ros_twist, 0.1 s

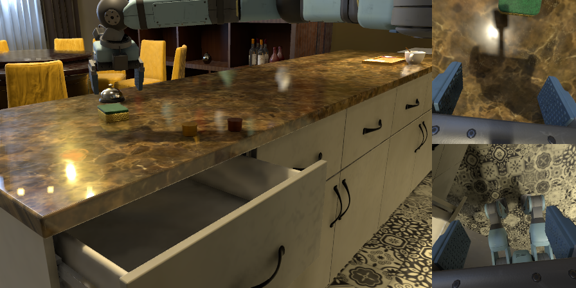R 590 8 242, 0 0 -100, 0 -100 0, 94. L 549 764 117, 26 9 -96, 36 -93 1, 94. Camera -426 595 284, 95 -7 -32, -7 -100 -1

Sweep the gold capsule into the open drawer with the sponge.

right_twist: {linear: {x: 0.000, y: 0.000, z: 0.000}, angular: {x: 0.00, y: 0.00, z: 0.00}}
right_gripper: {position: 0.094}
left_twist: {linear: {x: 0.209, y: 0.043, z: -0.092}, angular: {x: 0.03, y: -0.16, z: 0.22}}
left_gripper: {position: 0.094}
